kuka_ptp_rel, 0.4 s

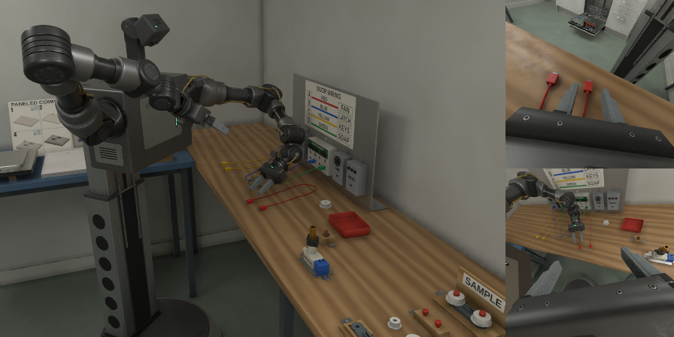R joints 148 45 -129 144 -14 4 -55, 375 -85 1209, 22 76 -61, 95 -31 -5, 110. L joints 72 60 -104 102 -47 43 -162, 361 257 865, -38 -77 -51, -90 44 0, 42. Torso joints 743. Base. Camera 1073 -1231 1568, -41 84 -35, 90 43 -2

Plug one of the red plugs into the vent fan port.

R: PTP_REL {A1 -0.05, A2 0.01, A3 -0.02, A4 -0.04, A5 0.01, A6 0.01, A7 -0.05}
L: PTP_REL {A1 -4.08, A2 -1.78, A3 0.47, A4 0.86, A5 3.91, A6 -4.04, A7 1.76}
